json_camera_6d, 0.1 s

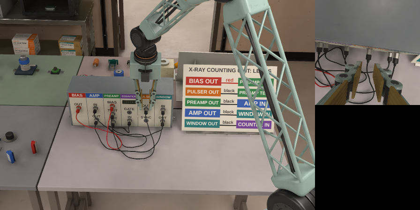R -50 -5 1572, -2 73 69, 100 2 1, 27. Camera 1087, 2 -81 -58
{"arm": {"position": [-0.050, -0.005, 1.572], "rotation": [0.011, -0.685, 0.728, 1.000, 0.023, 0.007], "gripper": 0.027}}

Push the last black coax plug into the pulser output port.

{"arm": {"position": [-0.050, -0.009, 1.513], "rotation": [0.017, -0.678, 0.734, 1.000, 0.026, 0.000], "gripper": 0.068}}
